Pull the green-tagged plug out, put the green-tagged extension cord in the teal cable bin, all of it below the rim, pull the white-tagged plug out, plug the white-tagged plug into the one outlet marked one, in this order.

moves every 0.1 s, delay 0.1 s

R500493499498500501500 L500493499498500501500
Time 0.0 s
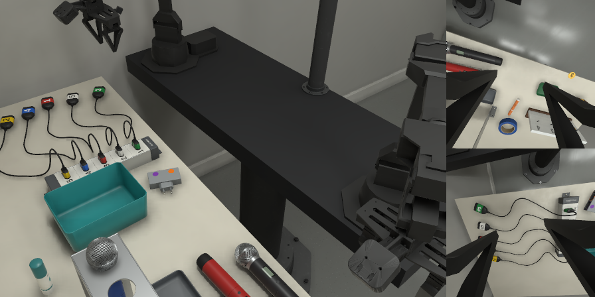C539 R422633528501600502561501421066 L564637343501600503561501421066

R501495496498497501500
R503498491498493501494
R505503484497487501500
R507506478497482501496
R508508475497478501500
R509510474497476501496
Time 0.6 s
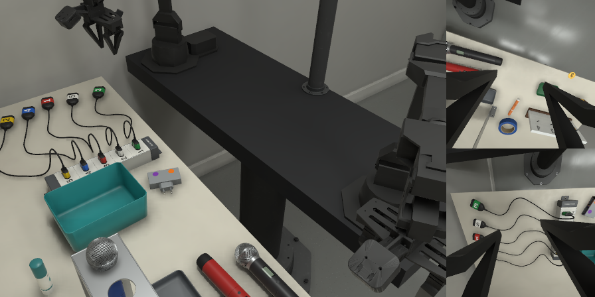C539 R423636526500600502569501428056 L564637343501600503561501421066

R509511473497476501500
R509511473497476501496
R509510473497476501500
R509510472497475501496
R509510472497475501500
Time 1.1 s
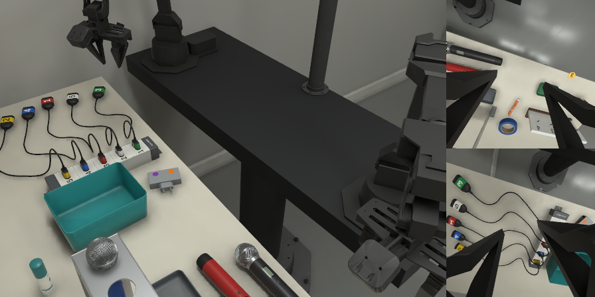C539 R426643517500600501589501453048 L564637343501600503561501421066

R509510472497475501495
R509510472497476501500
R509510472497476501494
R510510472497476501500
R510510472497475501500
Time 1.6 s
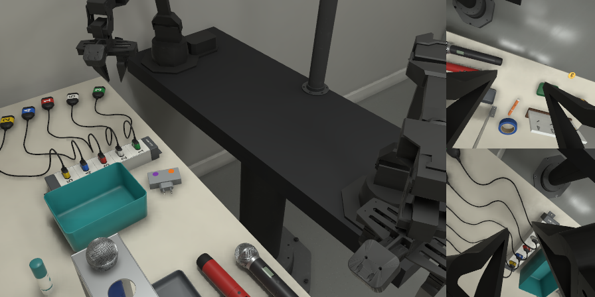C539 R429650508500600501599500485033 L564637343501600503561501421066

R510509472496475501500
R509509472496476501500
R509509472496476501500
R509509471497476501500
R510509471497476500500
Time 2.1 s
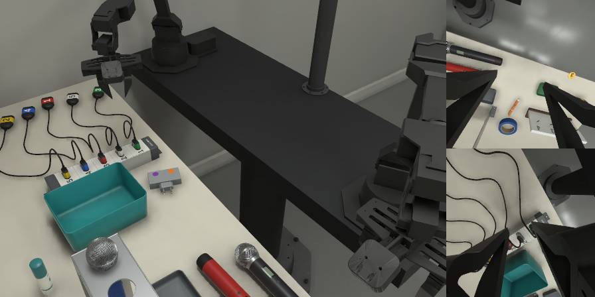C539 R432657499500600500598500518033 L564637343501600503561501421066

R511508472497476500500
R510507474497477500500
R509505475497479500500
R508502479497483500500
R507499484497488500500
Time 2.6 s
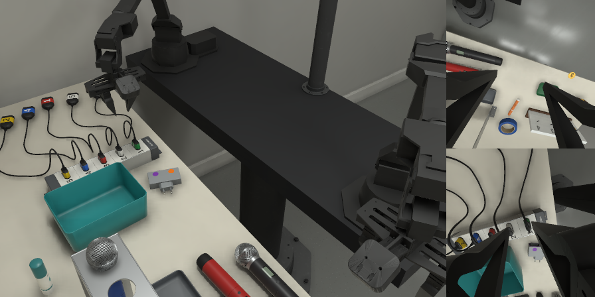C539 R435663490500600500588500548033 L564637343501600503561501421066

R505496489
R504493492497496501500
hold
hold
hold
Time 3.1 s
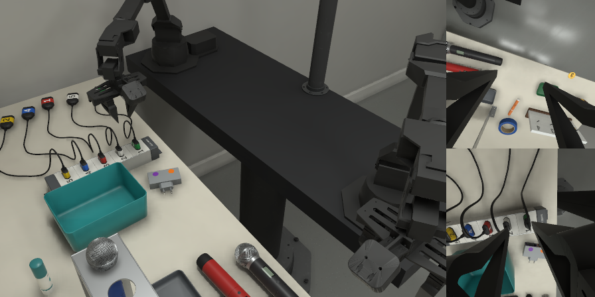C539 R436666487500600500582500557033 L564637343501600503561501421066

hold
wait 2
R507501495497501500500
R513512494497504500500
R518524493497506500500
R522531492497507499500
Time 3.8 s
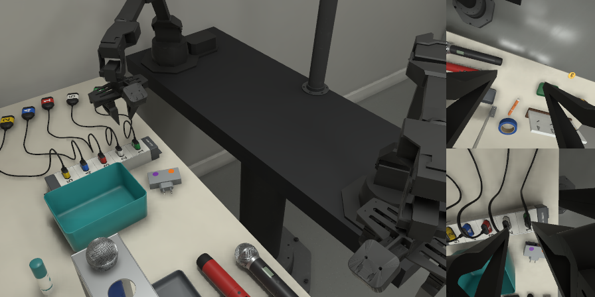C539 R437668486500600499584501555033 L564637343501600503561501421066

R519532492497505499500
R513530494497504500500
R507526496
R503520497
R502513497
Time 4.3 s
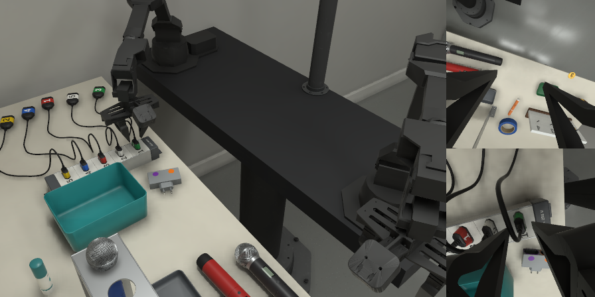C539 R443683484500600497587502549033 L564637343501600503561501421066

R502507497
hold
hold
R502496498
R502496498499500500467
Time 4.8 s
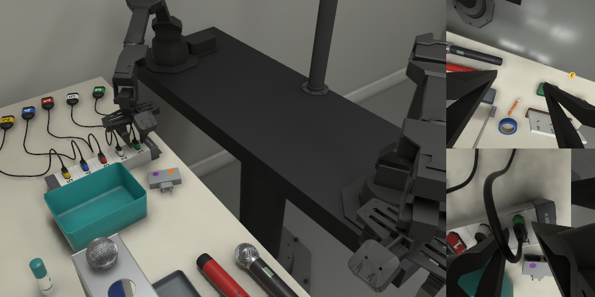C539 R442686484500600497587502549033 L564637343501600503561501421066

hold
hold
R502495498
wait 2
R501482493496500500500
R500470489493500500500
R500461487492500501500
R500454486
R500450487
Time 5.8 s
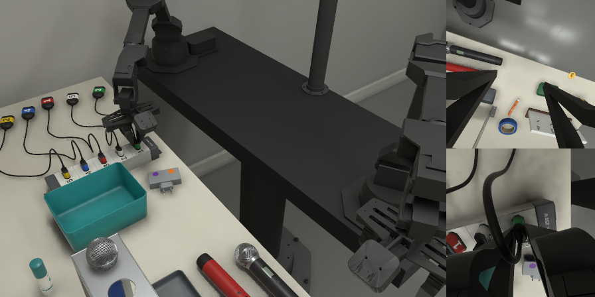C539 R443685484500600497587502549013 L564637343501600503561501421066

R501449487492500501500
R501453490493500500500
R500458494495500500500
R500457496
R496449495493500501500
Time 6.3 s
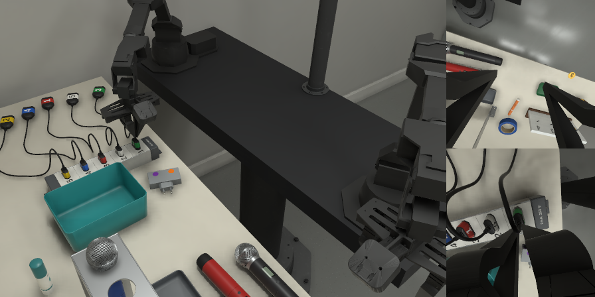C539 R443678483500600497587501549004 L564637343501600503561501421066

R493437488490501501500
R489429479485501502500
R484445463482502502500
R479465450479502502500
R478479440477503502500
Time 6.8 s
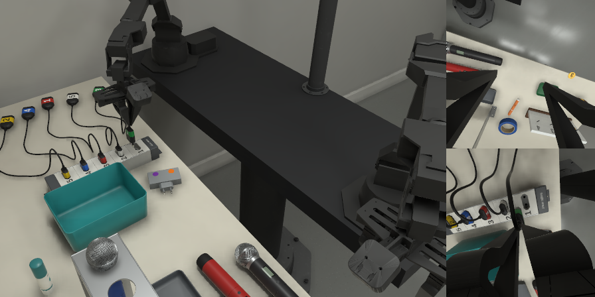C539 R441663478499599487587507548004 L564637343501600503561501421066

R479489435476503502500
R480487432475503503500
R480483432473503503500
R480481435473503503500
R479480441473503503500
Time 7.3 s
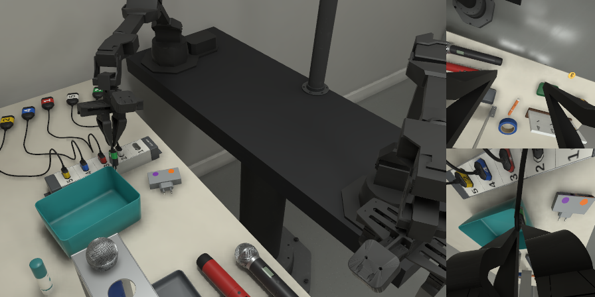C539 R435663454495592460588523542004 L564637343501600503561501421066

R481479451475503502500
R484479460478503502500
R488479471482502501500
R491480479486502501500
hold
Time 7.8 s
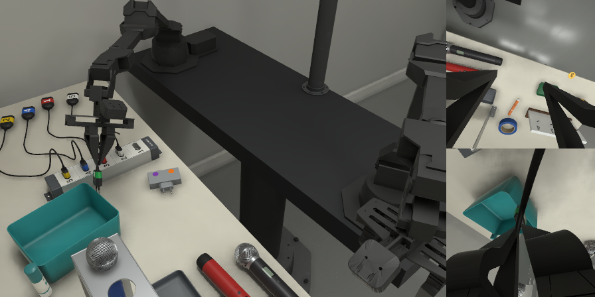C539 R430662438492579439588534533004 L564637343501600503561501421066

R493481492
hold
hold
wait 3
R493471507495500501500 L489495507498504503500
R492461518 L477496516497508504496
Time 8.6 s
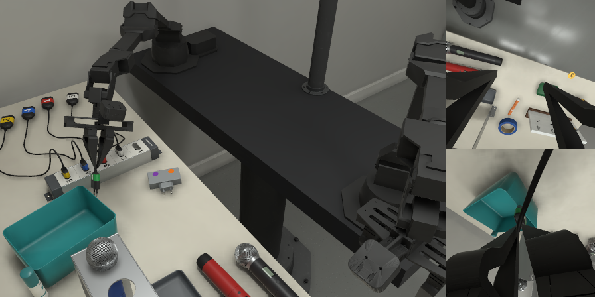C539 R430661436491577436588536531004 L564637343501600503561501421066

R489450529 L461499528497513507500
R485441533 L448499538497518509493
R484444535 L441500543497521510500
R484451534 L437502544497522511500
R486457530 L435504544498522511500
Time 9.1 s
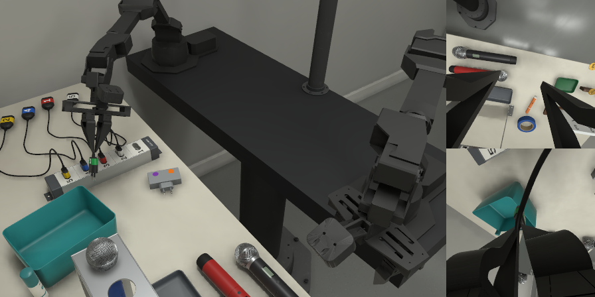C539 R427655446492577436588536532004 L551639352495600503548505413059

R490461523 L434507544498522511495
R493466514 L434507544499521510500
L434507544499521510497
R497472503495500502500 L434505544499521510500
L434502545498522511497
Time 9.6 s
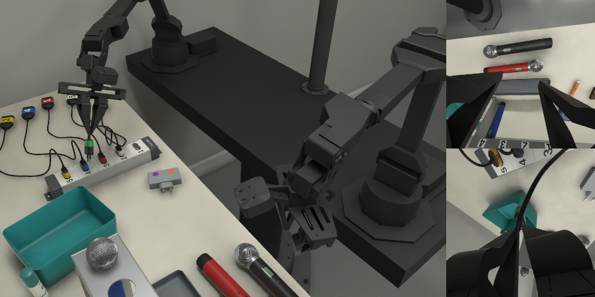C539 R424651454492577436588536531004 L526643369484599505521508403051

R497473501 L434499545498522512500
L433497544497522513500
L433498545498521513500
L433499545498521513494
L433500544498521513500
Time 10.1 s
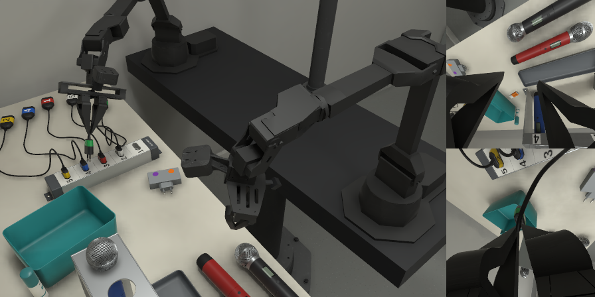C539 R424651454491577437588536532004 L500647388473596511488508401042

L433501543498521513500
L432504541499521513500
L431507540499521512500
L430511537499521512500
L429514535498521512500
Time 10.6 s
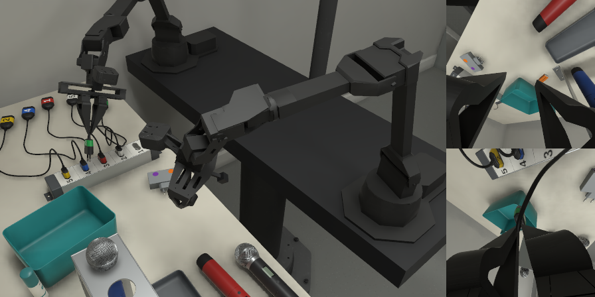C539 R424651454491577437588536532004 L478652403465592518463504407042

L430516533499520513500
L432517530499520513500
L438515527499518512500
L445512523499516510500
L456505518500512509500
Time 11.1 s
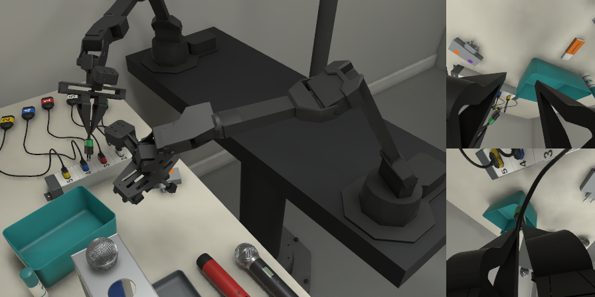C539 R424651454491577437588536532004 L451663415460587528437496422042

L468499514500509507500
L480493509
hold
hold
L494487504
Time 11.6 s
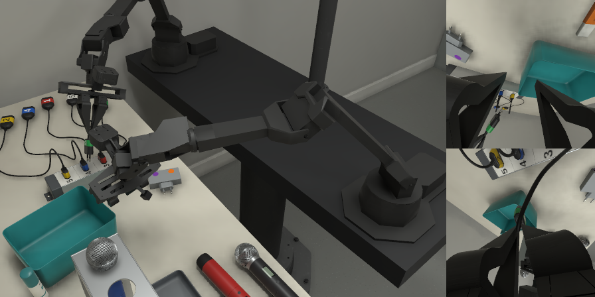C539 R424651454491577437588536532004 L442667419459586532431494428042

hold
L494488504500501504500
L487491505501502506500
L479496506502502508500
L474503508502502508500
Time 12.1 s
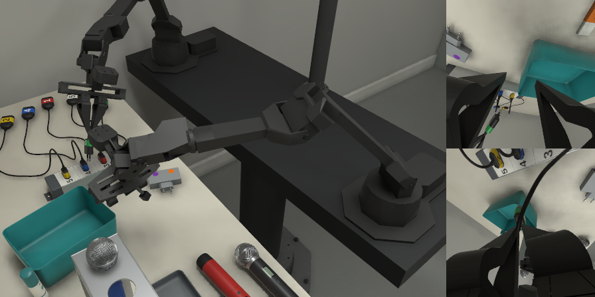C539 R424651454491577437588536531004 L441668419459585532431493428042

L474508510502501507500
L476512513
L478513515
L481510515500500504500
L484505513500500504460
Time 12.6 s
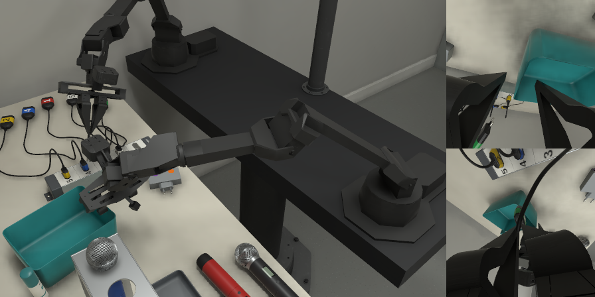C539 R424651454491577437588536531004 L434676421456583534430492429042

L488497509500500504460
L491491506500500504467
hold
hold
hold
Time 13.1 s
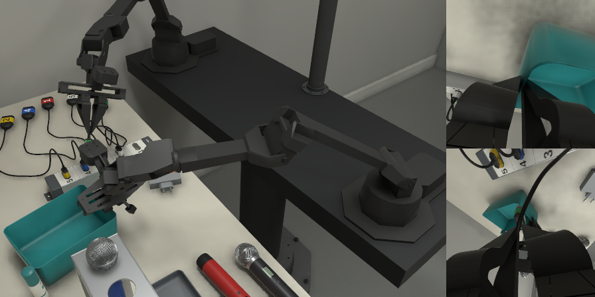C539 R424651454491577437588536531004 L431681424455582535430492429002

L500481509500502504500
L506475516500504505500
L513474525500507505500
L518475532500508504500
L520475536500509504500
L521476536499509505500
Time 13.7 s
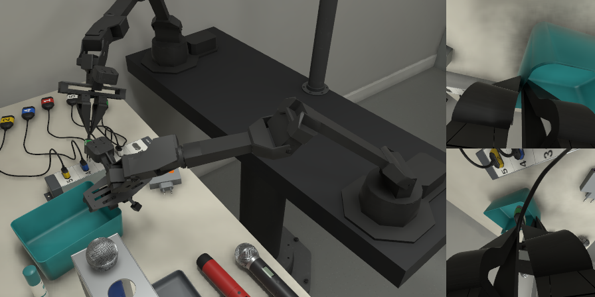C539 R424651454491577437588536531004 L435681427456582537427492432002

L522476535499509505500
L521477531499508505500
L516478527500507505500
L511478521500505505524
L505478515
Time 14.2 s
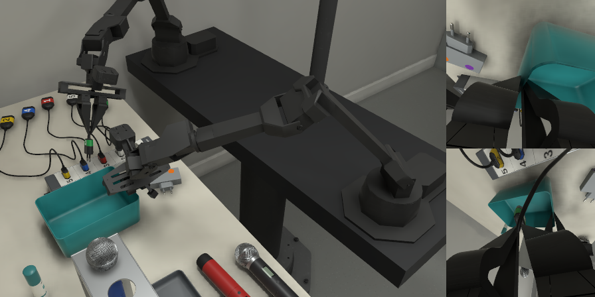C539 R424651454491577437588536531004 L444681439460582541421492440002

hold
hold
L496475503500501505500
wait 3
L498469496500500505500
L501463490500499504500
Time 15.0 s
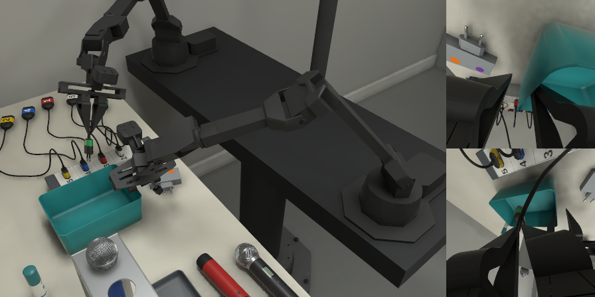C539 R424651454491577437588536531004 L447681442462582542419492442026

L505455484
L506450480
L505453481
L504458485
hold
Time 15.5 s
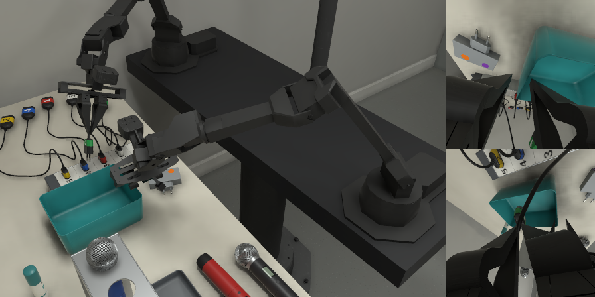C539 R424651454491577437588536531004 L449674438462583542419492442026

hold
hold
hold
R503481491496501500500 L506474492500496503500
R508488482498502498500 L516471485500492502500
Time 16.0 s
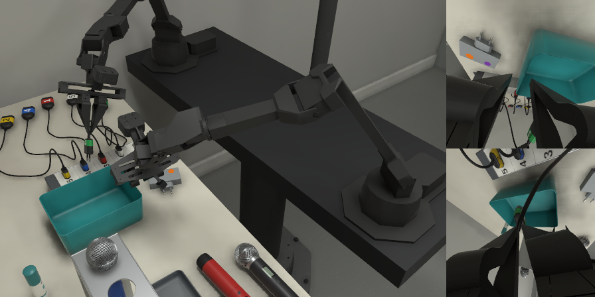C539 R424651454491577437588536531004 L450672436462583542419492442026

R512492474499504497500 L529465475500487500500
R517497470501504496500 L540461467500484498500
R518494470500504496500 L549459462500482497500
R516492471499504496500 L554459461500481496500
R513493473496504496500 L557460462499480496500
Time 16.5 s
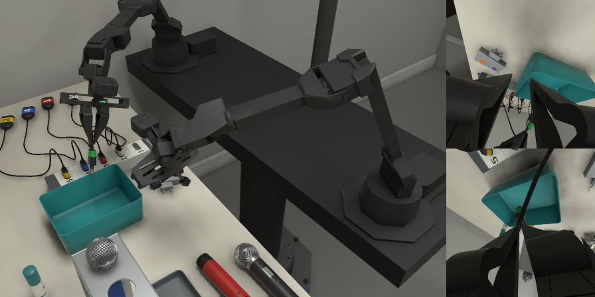C539 R427653446491579440591531527004 L464665427462585536430498429026

R512496474493504497500 L559461463499480496500
R510502478493503498500 L559463463499480495500
R509510482495502498500 L559466463499480495500
R507517487498501499500 L559468462499480495500
R504523492500501499500 L560468463499480495500
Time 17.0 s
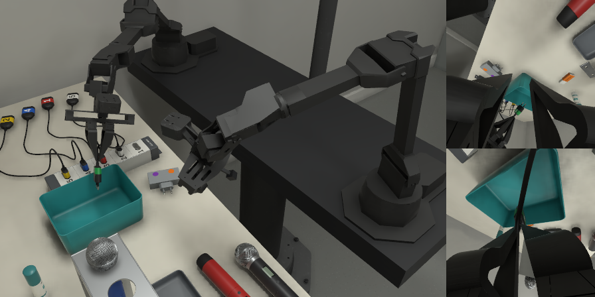C539 R431660438492579439594527523004 L487655413463589525452504413026

R502528496501500500500 L559467464499480495500
R502529498501500500500 L557467466499480495500
R503527499 L552469469499482495500
R503519499500500500520 L545473474499485496500
R504507498 L535478480499489497500
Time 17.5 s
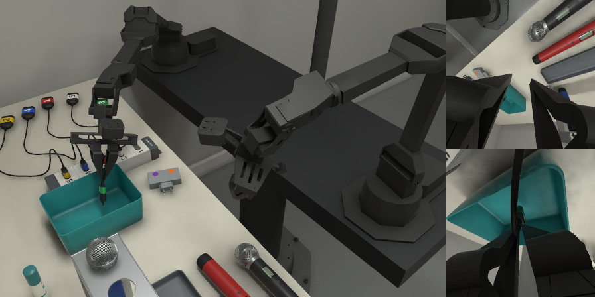C539 R431675438492581442594525523004 L508646400466593516476508403026

L524483486499492498500
L514488492499495500500
hold
L504491498499498502500
L502492498
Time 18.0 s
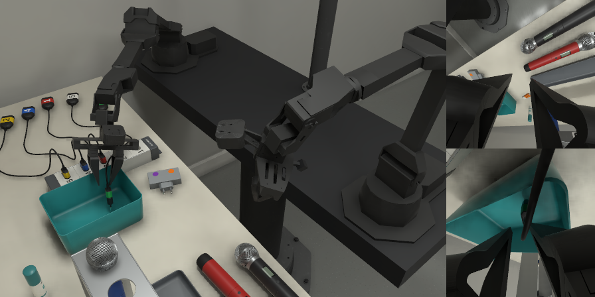C539 R431678438492582443594525523024 L516643396469594513484508402026

hold
L501492498
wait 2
R504465496495500500500
R503442499494500500500
R499426509495500500500
R494414521496500500503
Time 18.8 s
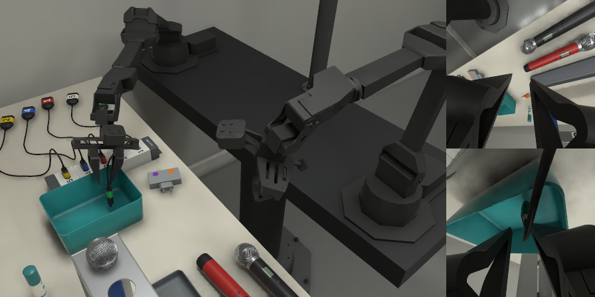C539 R431677439492583445594524524024 L516643396469594513485508402026

R488424539499501500500
R481449558504502500500
R475469570506504499500
R473478574507504499505
R475481575507504499500
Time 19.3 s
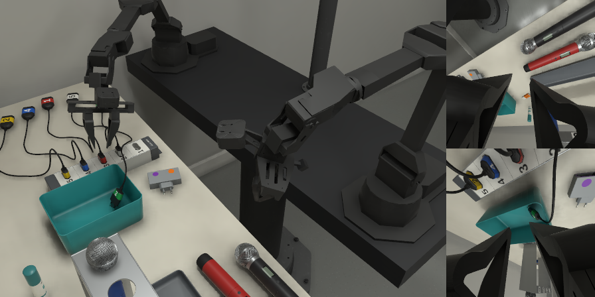C539 R427662457493587451595521524032 L516643396469594513485508402026

R478482574508503499500
R479484574508503499500
R479486575508503498504
R478488576508503498500
R478489576508503499503
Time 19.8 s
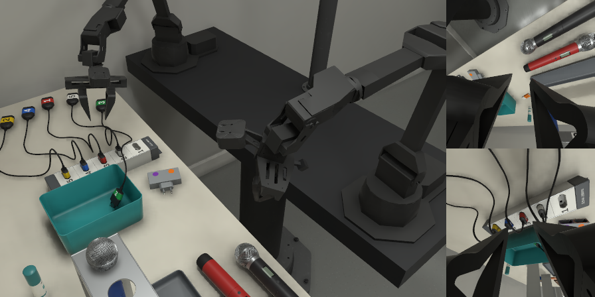C539 R419663486494594466596515523036 L516643396469594513485508402026

R478492576508503499500
R478495576509503499500
R478502575509503499500
R478508574509504499500
R479515571508503500500
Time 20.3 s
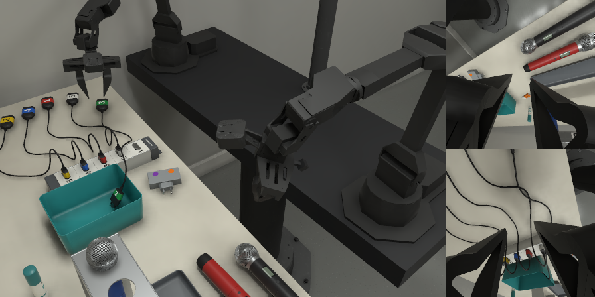C539 R411665516496598481597508522039 L516643396469594513485508402026

R480519567508503500500
R482521560507503500500
R484520552506502500500
R487515540504502501500
R490509528502501501500
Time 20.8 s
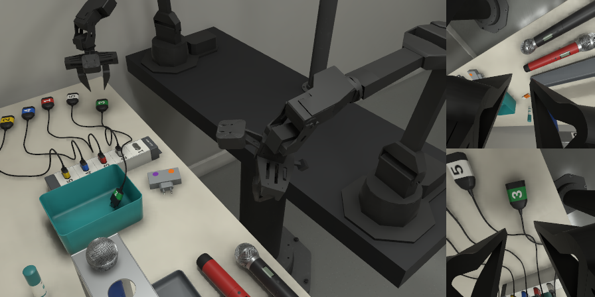C539 R405677543498600495598503519039 L516643396469594513485508402026

R493502515
hold
R497494502
hold
hold
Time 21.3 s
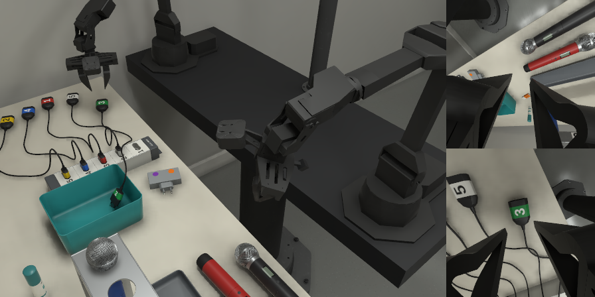C539 R404679547498600497598502518039 L516643396469594513485508402026

hold
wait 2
R498504489498502502496
R499515480498503501490
R501526474499504501500
R503530471499504500500
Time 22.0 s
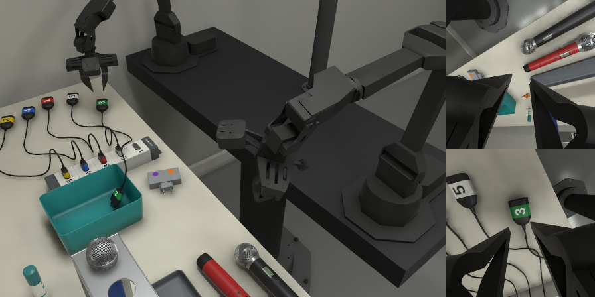C539 R403681546498600497599503516029 L516643396469594513485508402026

R503530477
R503529485499502500500
R502524491
R502519494
R502512496
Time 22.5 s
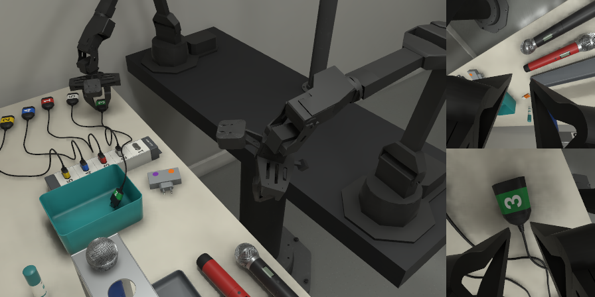C539 R405694539499600498599501512029 L516643396469594513485508402026

hold
hold
R501499498500500501471
hold
hold
